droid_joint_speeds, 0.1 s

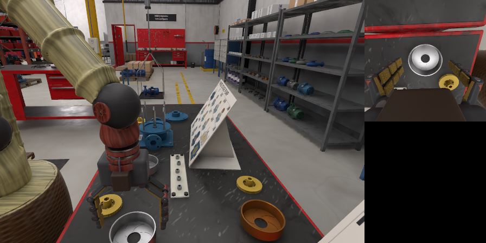R joints 30 13 12 108 0 46 63, 482 -258 52, 1 0 -100, -100 5 -1, 127. Torso joints 51. Camera 552 -614 435, 11 93 -36, 99 -12 1

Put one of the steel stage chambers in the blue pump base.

[0.00, 0.05, 0.05, 0.01, 0.00, -0.10, 0.00, 0.04, 0.000]
